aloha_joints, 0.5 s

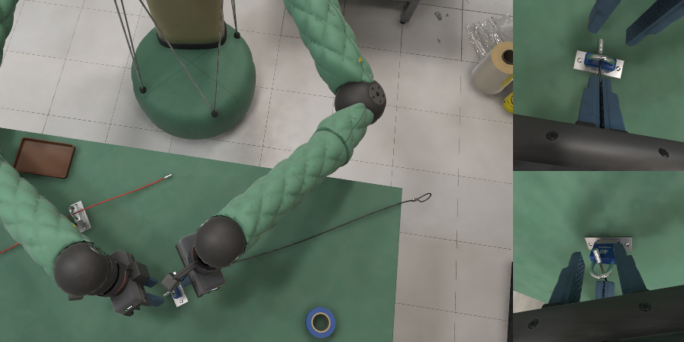R joints 75 19 -64 77 -102 82 113, 948 52 64, 14 40 -90, -85 -42 -32, 35. L joints 65 32 -51 90 72 -85 162, 923 116 62, 25 -40 -88, -90 -44 -5, 1. Torso joints 557. Camera 986 255 1034, -30 1 -96, 0 100 1
[1.129, 0.559, -0.890, 1.567, 1.258, -1.491, 2.826, 0.01, 1.304, 0.338, -1.116, 1.345, -1.777, 1.426, 1.969, 0.32, 0.557]

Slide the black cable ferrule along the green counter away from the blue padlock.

[1.128, 0.547, -0.894, 1.558, 1.249, -1.485, 2.827, 0.00, 1.288, 0.320, -1.130, 1.325, -1.802, 1.395, 1.969, 0.25, 0.557]
